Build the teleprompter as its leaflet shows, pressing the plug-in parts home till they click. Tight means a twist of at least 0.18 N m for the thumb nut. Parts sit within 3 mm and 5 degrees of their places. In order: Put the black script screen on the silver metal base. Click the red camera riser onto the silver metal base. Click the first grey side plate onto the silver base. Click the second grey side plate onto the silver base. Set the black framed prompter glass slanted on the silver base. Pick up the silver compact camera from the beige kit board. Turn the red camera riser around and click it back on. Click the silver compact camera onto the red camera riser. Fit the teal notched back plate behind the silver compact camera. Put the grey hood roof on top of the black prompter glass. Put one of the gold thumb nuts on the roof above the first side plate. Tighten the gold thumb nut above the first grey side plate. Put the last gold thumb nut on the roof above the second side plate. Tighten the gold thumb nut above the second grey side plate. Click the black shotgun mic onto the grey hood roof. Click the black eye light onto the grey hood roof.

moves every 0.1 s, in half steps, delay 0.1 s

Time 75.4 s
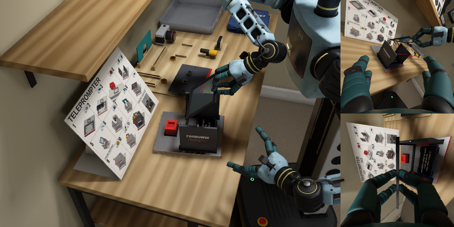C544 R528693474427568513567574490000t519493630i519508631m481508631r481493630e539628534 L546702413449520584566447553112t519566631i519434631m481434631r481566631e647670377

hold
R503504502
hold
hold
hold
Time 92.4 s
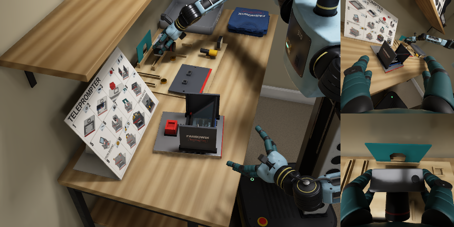C544 R477728599436574520529500596094t519446631i519556632m481555632r481445632e580661612 L545702413449520583566447553112t519566631i519434631m481434631r481566631e647670376

R504492397500496500500
R504492397500496500500
R503492396
R503492396500496500500
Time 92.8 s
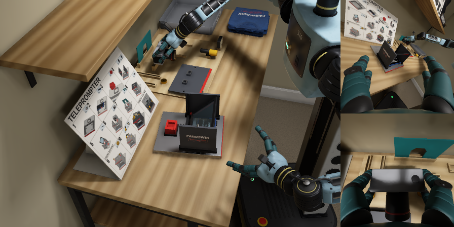C544 R477727580435574519527499596094t519446631i519556632m481555632r481445632e575662610 L545702413449520583566447553112t519566631i519434631m481434631r481566631e647670377

R504494397500496500500e454510475
R505494396
R505494396500496500500
R505492396498496499500e456534461
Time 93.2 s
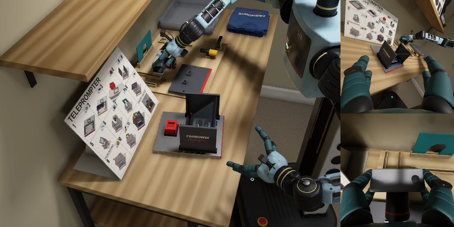C544 R477726562435574518526499597094t519446631i519556632m481555632r481445632e566665605 L545702413449520583566447553112t519566631i519434631m481434631r481566631e647670377

R504494397498496499500e461550455
R506494399497496500500e463558449
R506496399499496502500e465560443
R505494393499496502500e466566434
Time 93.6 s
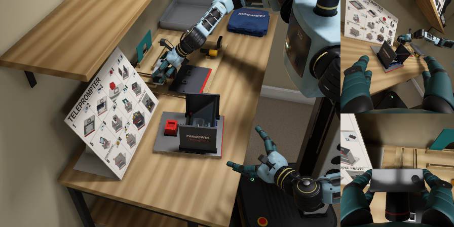C544 R477726546435575516524500597094t519446631i519556632m481555632r481445632e559672597 L545702413449520583566447553112t519566631i519434631m481434631r481566631e647670377

R505494386500496500500e466572420
R507494380500496500500e471578406
R509494377500496500500e479578394
R513494379499496502500e488574389
